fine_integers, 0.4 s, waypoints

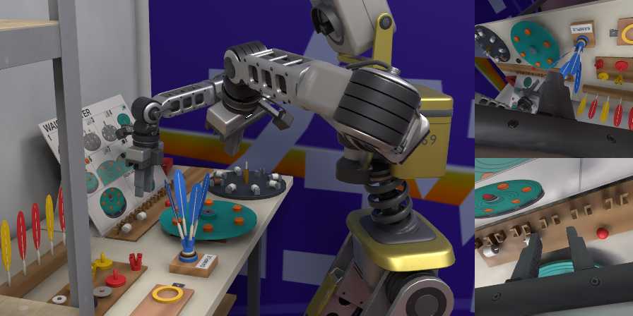R 496 -309 71, 7 -2 -100, -45 -89 -2, 33. L 310 99 291, 6 -57 -82, 77 55 -33, 0. Base. Camera 416 1164 582, -10 -95 -28, -99 11 1
49593,-30892,7138,-30521,7350,-1187,3334,31019,9923,29123,11394,24883,-7425,0,0,0,0

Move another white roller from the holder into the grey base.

49921,-26229,7125,-30420,7927,-39,3334,31007,9930,29134,11396,24878,-7437,0,-1,2,-1
